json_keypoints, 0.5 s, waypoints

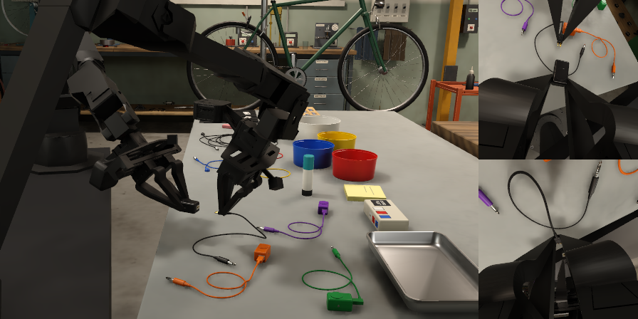R 353 -111 62, -39 26 -88, -59 -81 2, 7. L 289 -71 58, 51 -46 -72, -64 -77 3, 17. Camera 198 -835 345, 23 94 -27, 97 -23 1
{"right": {"points": [399.6, -142.7, 168.7, 361.1, -100.6, 62.2, 345.3, -122.3, 62.8]}, "left": {"points": [227.1, -16.0, 144.4, 277.1, -85.3, 58.1, 300.7, -56.7, 56.9]}}

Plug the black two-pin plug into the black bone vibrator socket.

{"right": {"points": [398.0, -141.9, 163.8, 349.9, -96.7, 62.9, 336.1, -115.5, 63.7]}, "left": {"points": [227.0, -16.0, 144.4, 278.3, -83.6, 58.0, 299.4, -58.2, 56.9]}}
